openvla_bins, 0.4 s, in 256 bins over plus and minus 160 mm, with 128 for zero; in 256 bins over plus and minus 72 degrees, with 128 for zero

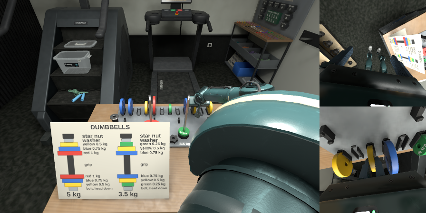R 207 -1 937, 0 27 96, -100 1 -1, 14. L -508 49 194, 0 78 63, 66 -47 59, 110. Base. Head -49 39. Camera 656, 0 -78 -63

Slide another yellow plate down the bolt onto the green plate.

128 112 115 128 128 126 0 128 128 128 128 128 128 255 128 128 128 128 128
